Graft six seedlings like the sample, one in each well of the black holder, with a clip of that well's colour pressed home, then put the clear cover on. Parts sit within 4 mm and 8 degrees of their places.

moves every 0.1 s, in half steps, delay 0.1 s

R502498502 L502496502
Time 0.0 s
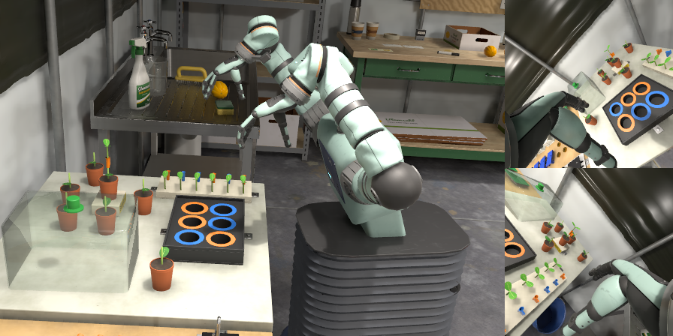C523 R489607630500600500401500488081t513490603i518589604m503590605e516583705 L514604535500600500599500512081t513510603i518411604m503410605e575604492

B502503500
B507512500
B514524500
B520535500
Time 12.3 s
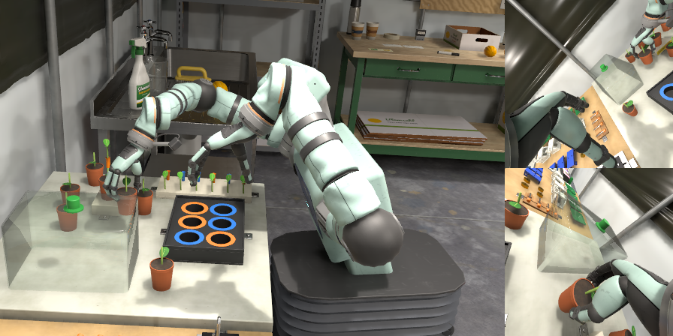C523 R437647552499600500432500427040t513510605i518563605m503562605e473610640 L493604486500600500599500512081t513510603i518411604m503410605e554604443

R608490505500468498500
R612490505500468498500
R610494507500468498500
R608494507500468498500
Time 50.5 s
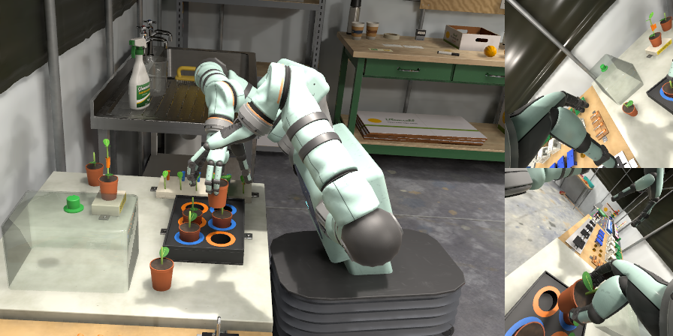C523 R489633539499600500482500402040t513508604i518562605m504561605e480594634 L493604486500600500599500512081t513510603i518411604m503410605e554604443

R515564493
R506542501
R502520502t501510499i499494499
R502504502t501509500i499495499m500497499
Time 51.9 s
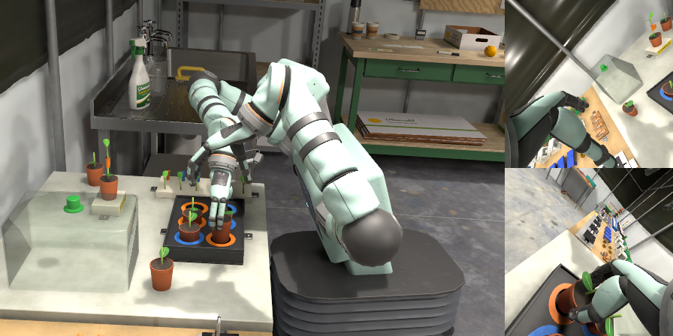C523 R492654535500600500483500402041t513508605i518562605m504561605e475602629 L493604486500600500599500512081t513510603i518411604m503410605e554604443

R502524502
R504514502
hold
hold
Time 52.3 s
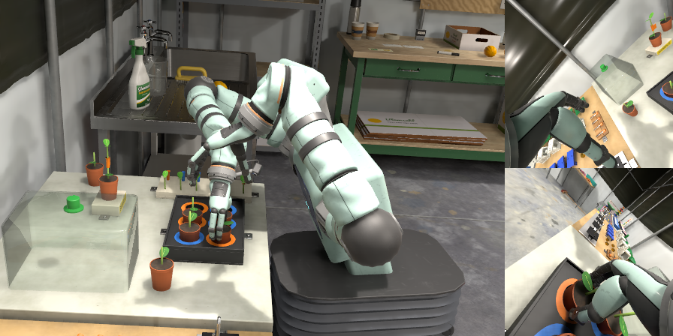C523 R492660535500600500483500402041t513508605i518562605m504561605e473606628 L493604486500600500599500512081t513510603i518411604m503410605e554604443

hold
Rt500505500i500497500m500499500
Rt501500500i500499500m500499500
Rt500499500i500501500m500501500
Rt500498500i500502500m500502500
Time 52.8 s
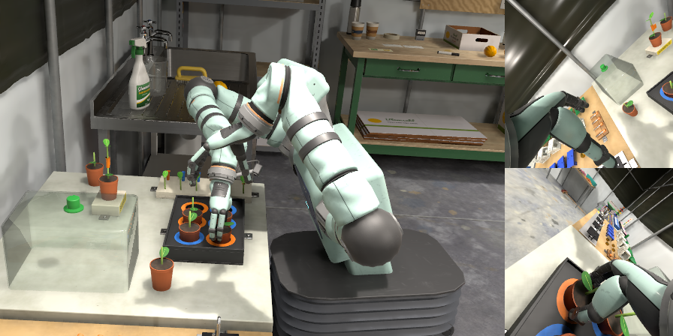C523 R492660535500600500483500402042t513508605i518563606m504561605e474606628 L493604486500600500599500512081t513510603i518411604m503410605e554604443

Rt500498500i500503500m500503500
Rt500497500i500503500m500503500
Rt500495500i500509500m500511500
Rt499498500
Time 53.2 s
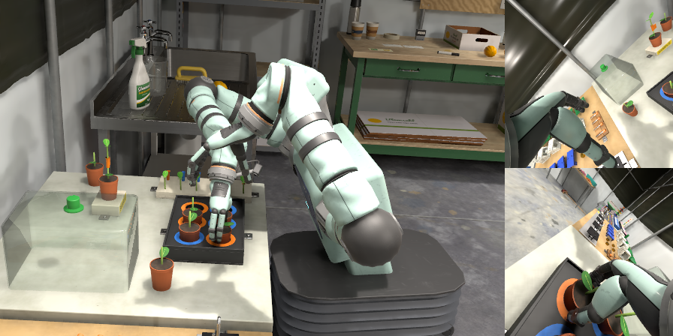C523 R492660535500600500483500402048t514505605i518566606m504564605e473606628 L493604486500600500599500512081t513510603i518411604m503410605e554604443

Rt499501500
hold
hold
hold
R502472502t500497500i500504500m500504500
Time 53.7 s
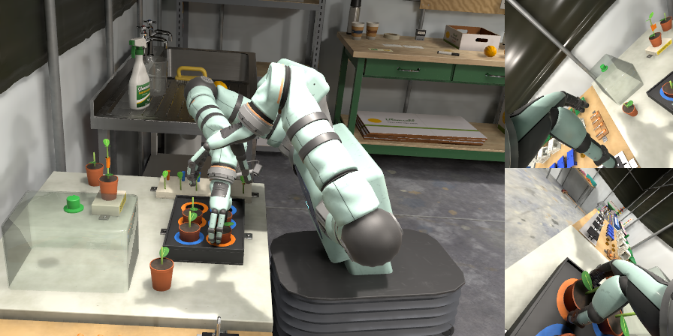C523 R492660535500600500483500402056t513504605i518573606m504573605e473606628 L493604486500600500599500512081t513510603i518411604m503410605e554604443

R499442506
R494418516
R487404529
R477416548500508500500
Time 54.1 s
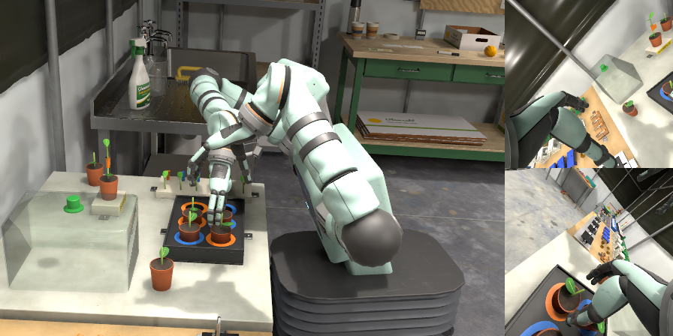C523 R491647537499600500483499402063t513502605i518577606m504577605e476600631 L493604486500600500599500512081t513510603i518411604m503410605e554604443

R468438563500516500500
R463462573500526498500
R458476582502534500500
R455488592502534500500
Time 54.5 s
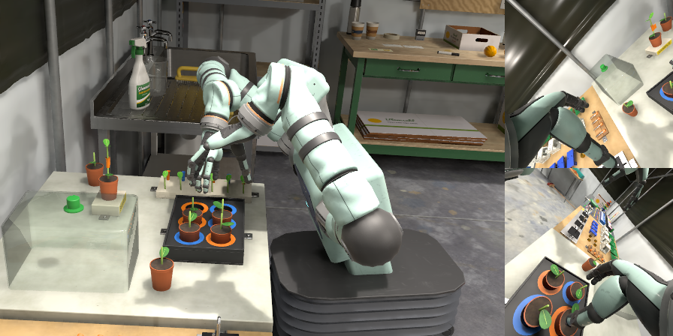C523 R485635549500600499471499404063t513501605i518577606m504577605e481595645 L493604486500600500599500512081t513510603i518411604m503410605e554604443

R450496595500532500500
R444498597502530500500
R438498594502530500500e537514570
R433498590502532500500
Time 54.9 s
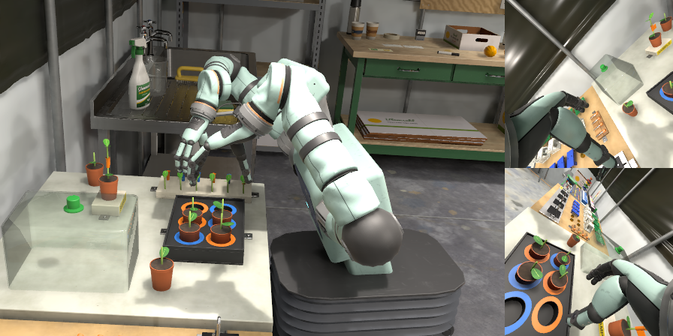C523 R473634570500600499449499414063t513501605i518577606m504577605e489597664 L493604486500600500599500512081t513510603i518411604m503410605e554604443

R429498585502532500500
R422500579502532500500
R416500574502534500500
R411498567502534502500
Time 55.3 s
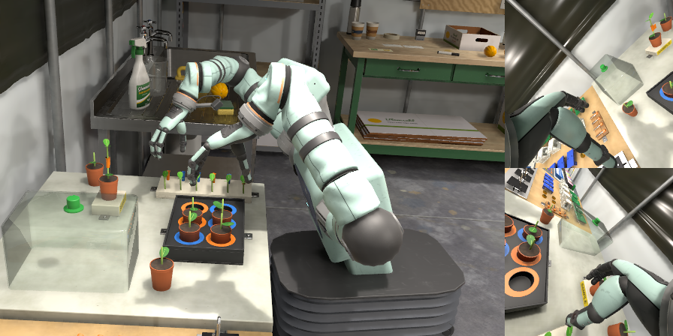C523 R455634590501600500427500431063t513501605i518577606m504577605e496601675 L493604487500600500599500512081t513510603i518411604m503410605e554604443

R405498561502532502500
R402500552500532502500
R399500546500532502500
R397500542502532502500
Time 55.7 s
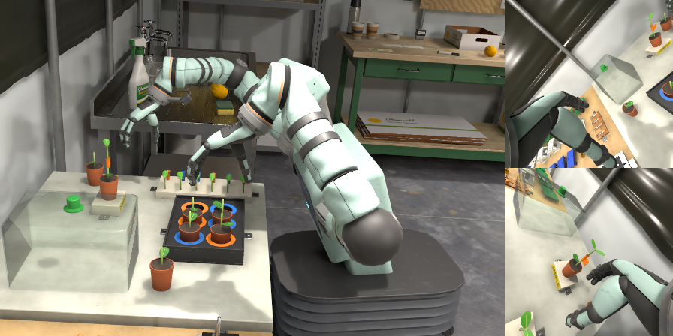C523 R434634603501600499413500451063t513501605i518577606m504577605e495603677 L493604487500600500599500512081t513510603i518411604m503410605e554604443

R397500540502532502500e466502462
R406502537502534502500e464498456
R416508532502534502500e468502459
R427526527502524502500
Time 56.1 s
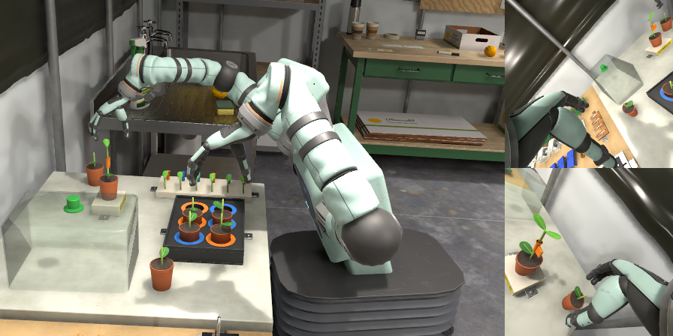C523 R412635612501600499404501474063t513501605i518577606m504577605e489604670 L493604487500600500599500512081t513510603i518411604m503410605e554604443

R437542524502512502500
R460544516
R485538507
R498522502
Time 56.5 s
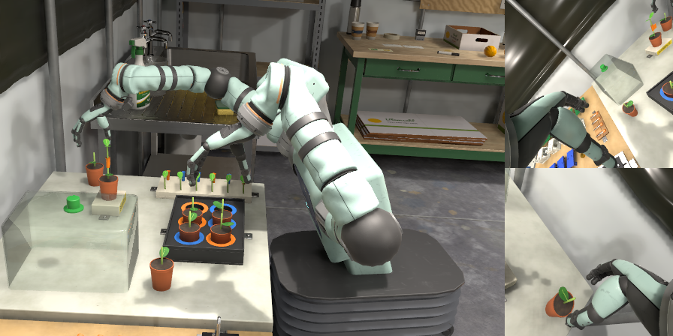C523 R401643616501600500402501482063t513501605i518577606m504577605e484607665 L492604487500600500599500512081t513510603i518411604m503410605e554604443

hold
hold
hold
hold
hold
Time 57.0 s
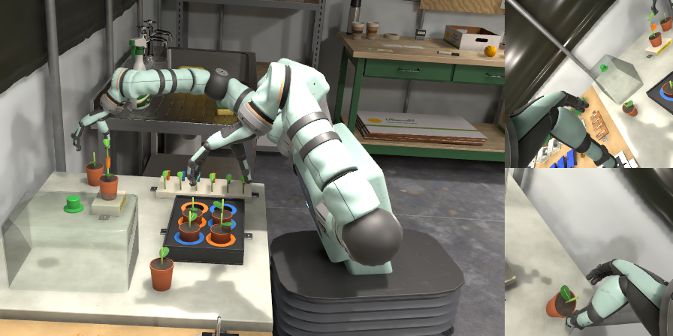C523 R401645616500600500402500482063t513501605i518577606m504577605e483609665 L493604486500600500599500512081t513510603i518411604m503410605e554604443

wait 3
R502498498
hold
R502496500
hold
hold
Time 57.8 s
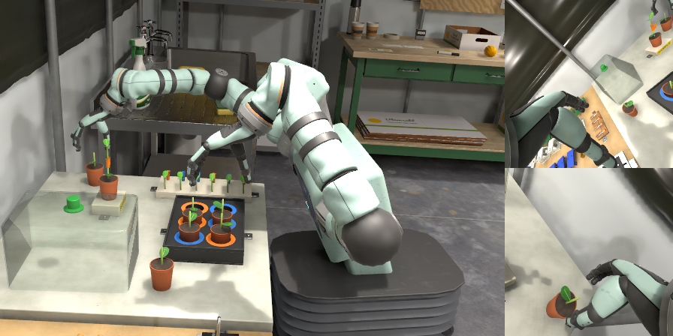C523 R401645616500600500402500482063t513501605i518577606m504577605e483609665 L493604487500600500599500512081t513510603i518411604m503410605e554604443

R502522502
R502546502
R502550500500502502500
R502548500
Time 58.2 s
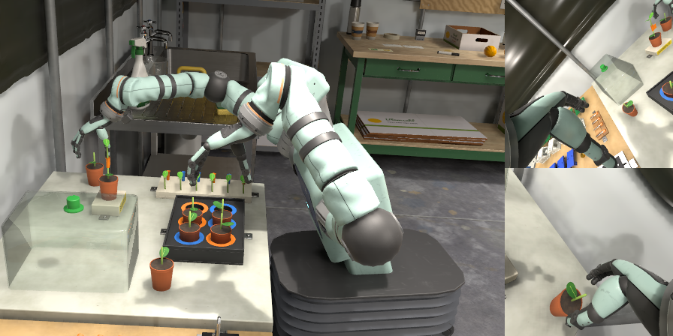C523 R401652616500600500402500482063t513501605i518577606m504577605e483611666 L493604487500600500599500512081t513510603i518411604m503410605e554604443

R502542502
R502532500
R504516500
R504502500
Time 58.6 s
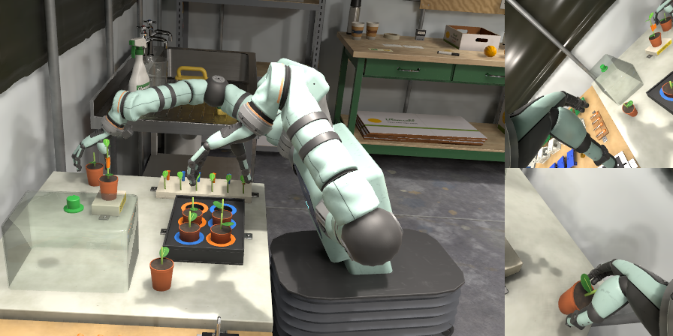C523 R400661616500600500402500483063t513501605i518577606m504577605e482614667 L493604487500600500599500512081t513510603i518411604m503410605e554604443

hold
hold
Rt500503500i500496500m500495500
hold
Rt500503500i500496500m500495500
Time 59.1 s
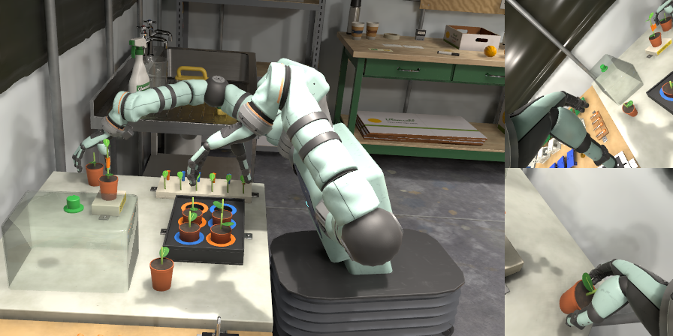C523 R401661616500600500402500483062t513502605i518577606m504576605e482615667 L493604487500600500599500512081t513510603i518411604m503410605e554604443

Rt500503500i500496500m500495500
Rt500503500i500496500m500495500
Rt500503500i500496500m500495500
Rt500503500i500496500m500495500
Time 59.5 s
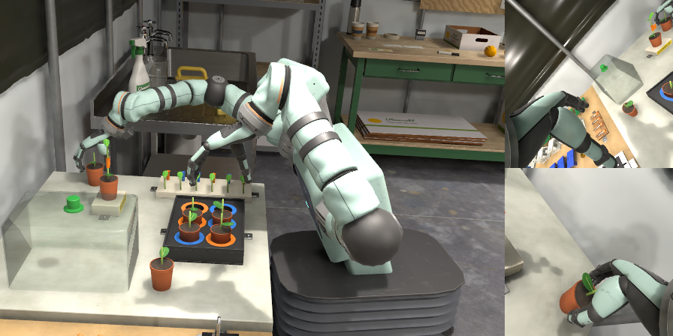C523 R401661616500600500402500483051t513506605i518571606m504569605e482615667 L493604487500600500599500512081t513510603i518411604m503410605e554604443

Rt500503500i500495500m500495500
Rt500503500i500495500m500495500
Rt500503500i500495500m500495500
Rt500499500i500494500m500499500
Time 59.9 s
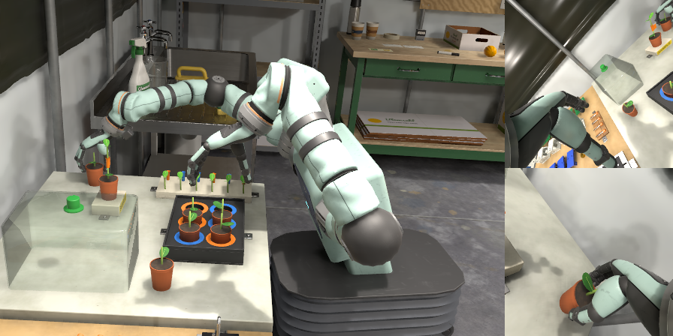C523 R401661616500600500402500483044t513508605i518565606m504564606e482615667 L493604487500600500599500512081t513510603i518411604m503410605e554604443

Ri500494500
Rt500504499i500498499m500498499
Rt500510499i500498499m500497499
Rt501515499i500496499m500496499
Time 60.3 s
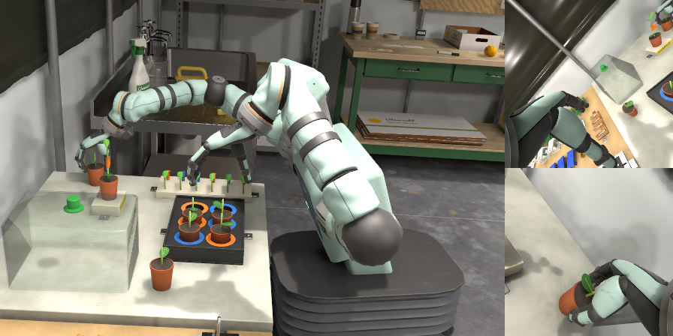C523 R401661616500600500402500483042t513507604i518562605m504562605e482615667 L493604487500600500599500512081t513510603i518411604m503410605e554604443

Rt500512499i500494499
Rt500512499i500492499m500494499
hold
Ri499492499
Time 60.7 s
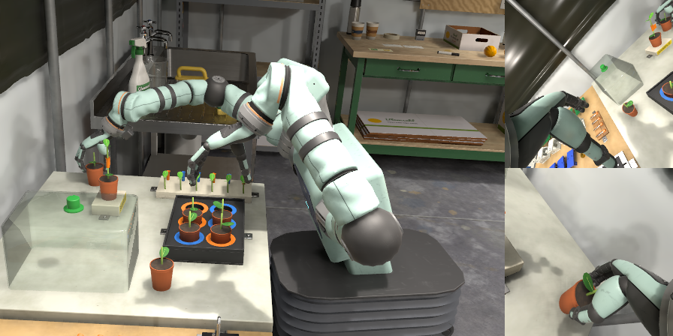C523 R401661616500600500402500483040t513509604i518562605m503562605e482615667 L493604487500600500599500512081t513510603i518411604m503410605e554604443

hold
hold
R502476502
R508454503
R529432511500496500500
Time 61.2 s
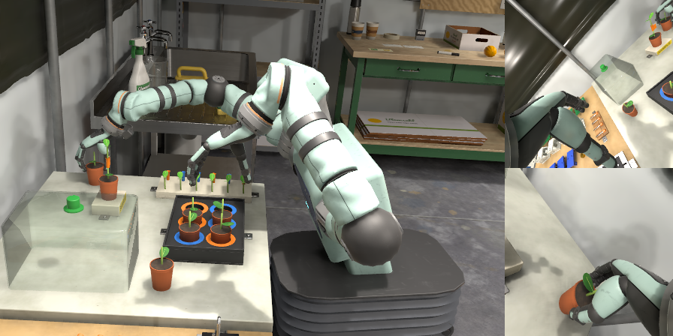C523 R401659616500600500402500483040t513509604i518562605m503562605e482614667 L493604487500600500599500512081t513510603i518411604m503410605e554604443

R552424521500492500500e533470529
R580442528500486500500e549476549
R598468526500480498500e560488560
R604480504500480498500
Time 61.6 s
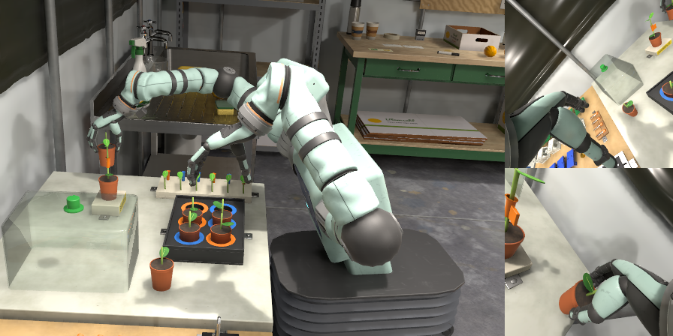C523 R408647619499600500402499478040t513509604i518562605m503562605e491608675 L493604486500600500599500512081t513510603i518411604m503410605e554604443

R603486476500480498500
R593486457500474498500
R582486444500466498500
R579486434500462498500
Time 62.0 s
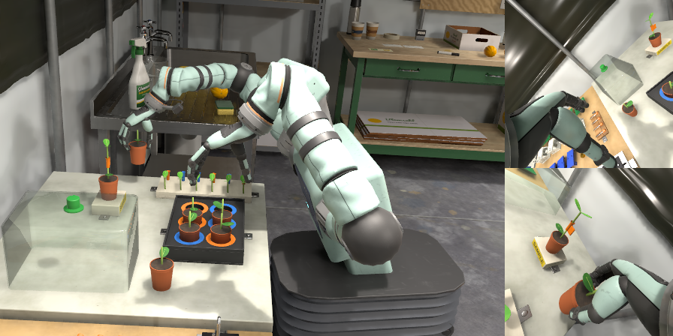C523 R430643617499600500407499463040t513509604i518562605m503562605e501607683 L493604487500600500599500512081t513510603i518411604m503410605e554604443

R582486426500462498500
R580486422498464498500
R577486417498466498500e479480472
R577484415500468498500
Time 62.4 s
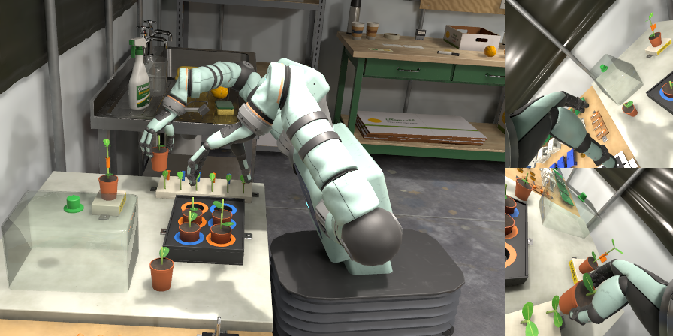C523 R450641600499600500422500437040t513509604i518562605m503562605e500605682 L493604487500600500599500512081t513510603i518411604m503410605e554604443

R575486417500468498500
R568492426498466498500
R559498436498466500500
R552516443498476500500
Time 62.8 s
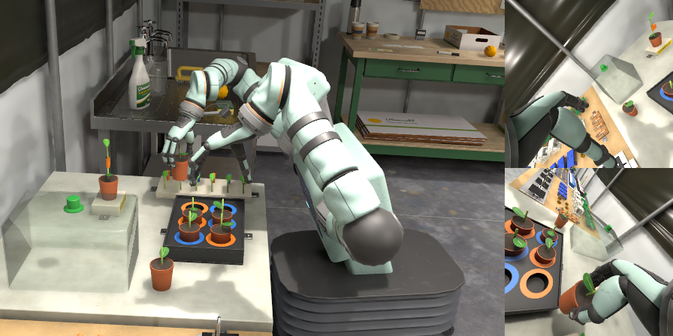C523 R465638583500600501440500420040t513509604i518562605m503562605e494601674 L493604486500600500599500512081t513510603i518411604m503410605e554604443

R547534450498488498500
R531540469
R515534487500498500500
R506518499
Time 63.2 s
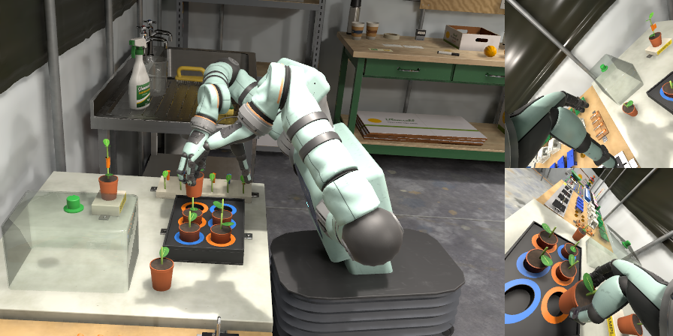C523 R474645572500600500450500414040t513509604i518562605m503562605e488601667 L493604486500600500599500512081t513510603i518411604m503410605e554604443

R502504502
hold
hold
hold
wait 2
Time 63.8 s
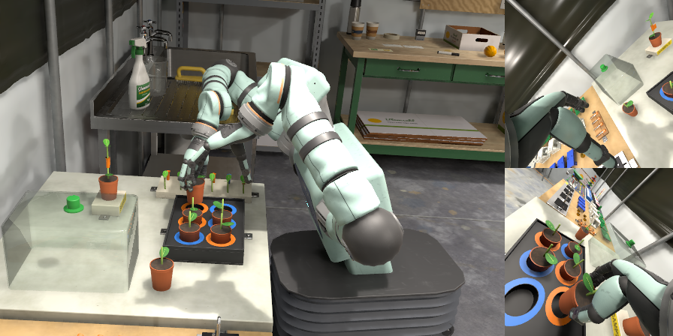C523 R474648572500600500450500413040t513509604i518562605m503562605e487601666 L493604486500600500599500512081t513510603i518411604m503410605e554604443

hold
R502516500
R502534498
R502538498
R502534500
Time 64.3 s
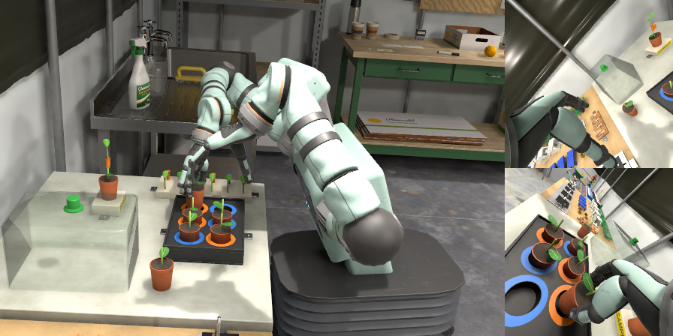C523 R474653571500600500450500413040t513509604i518562605m503562605e486603666 L493604486500600500599500512081t513510603i518411604m503410605e554604443

R502530502e492512495
R502524502
R502512502
hold
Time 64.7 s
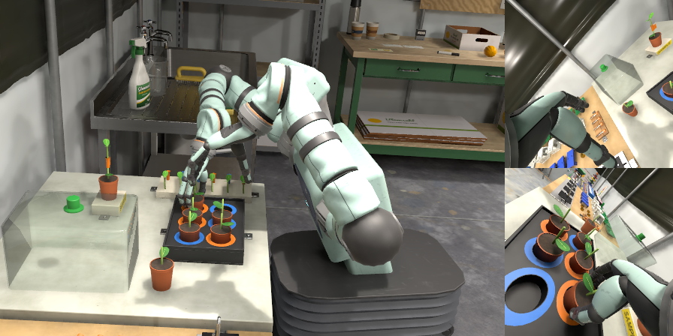C523 R474660571500600500450500413040t513509604i518562605m503562605e484606665 L493604486500600500599500512081t513510603i518411604m503410605e554604443

R502498500
hold
Rt500509499i500495499m500496499
Rt500503500i500498500m500499500
Rt500499500i500501500m500501500
Rt500499500i500502500m500502500
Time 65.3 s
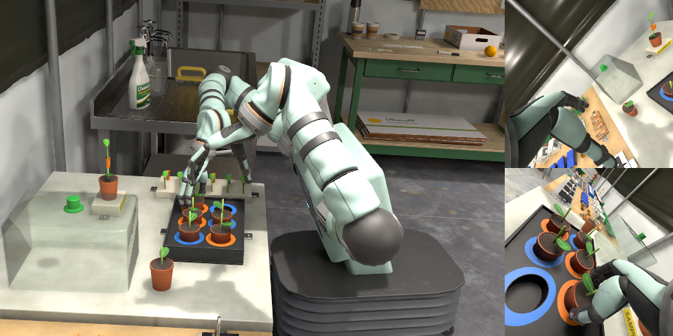C523 R474660571500600500450500413042t513508604i518563606m503562606e484606665 L493604486500600500599500512081t513510603i518411604m503410605e554604443

Rt500499500i500502500m500502500
Rt500498500i500503500m500503500
Rt500495500i500507500m500507500
Rt500494500i500509500m500510500
Rt500497500
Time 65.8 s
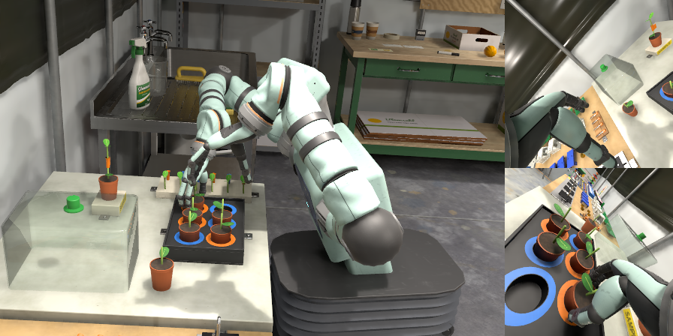C523 R474660571500600500450500413049t513505604i518567606m503566606e484606665 L493604486500600500599500512081t513510603i518411604m503410605e554604443

Rt500501500m500504500
Rt500503500
hold
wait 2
R502474502
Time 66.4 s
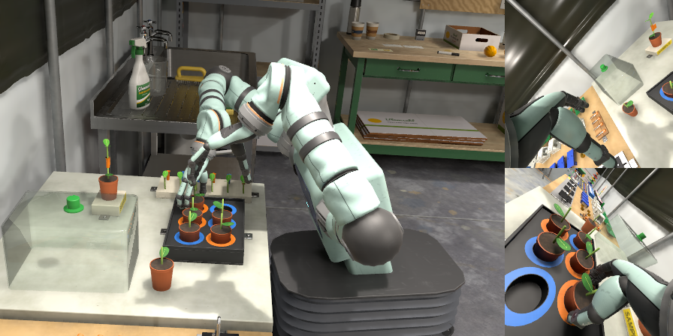C523 R474660571500600500450500413057t513504604i518574606m503574606e484606665 L493604486500600500599500512081t513510603i518411604m503410605e554604443

R502446502
R504420502
R504404500
R502398500
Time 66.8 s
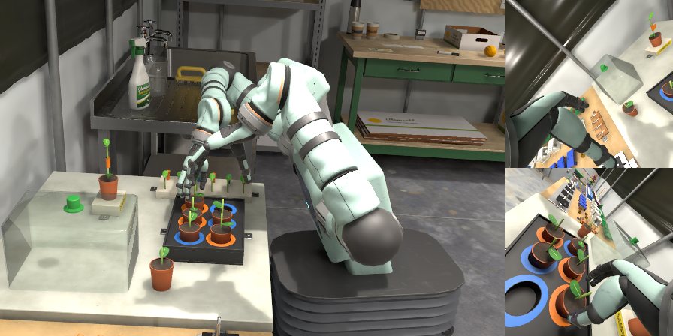C523 R474650571500600500450500413056t513505605i518574606m503574606e487602666 L493604486500600500599500512081t513510603i518411604m503410605e554604443

R502398502
R502404502
R502414500
R502436500
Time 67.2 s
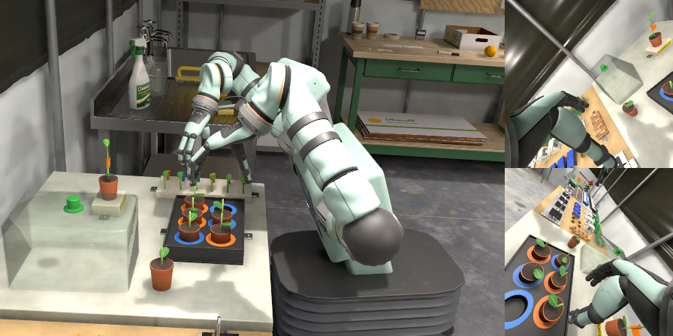C523 R474628571500600500450500413056t513505605i518574606m503574606e491594665 L493604486500600500599500512081t513510603i518411604m503410605e554604443

R502458502
R502478502
hold
hold
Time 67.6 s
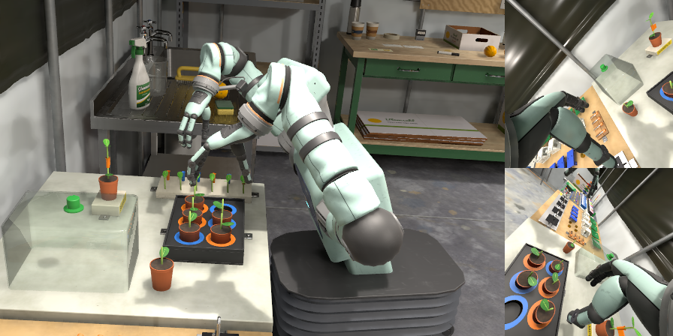C523 R475618571500600500450500413056t513505605i518574606m503574606e493591663 L493604486500600500599500512081t513510603i518411604m503410605e554604443

hold
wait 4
B499503500
R502498502 B497511500
B494522500
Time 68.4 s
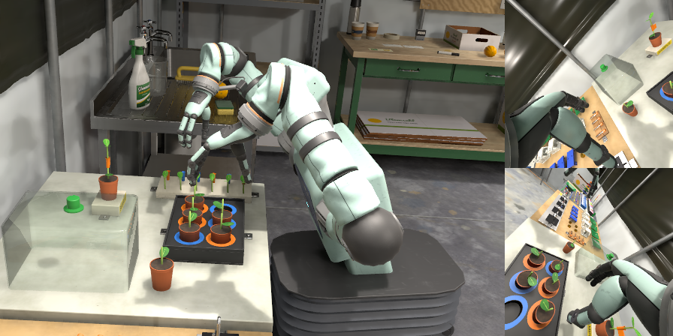C523 R474618571500600500450500413056t513505605i518574606m503574606e493591663 L493604486500600500599500512081t513510603i518411604m503410605e554604443

B490533500
B487542501
B485550501
R502496498 B483556501
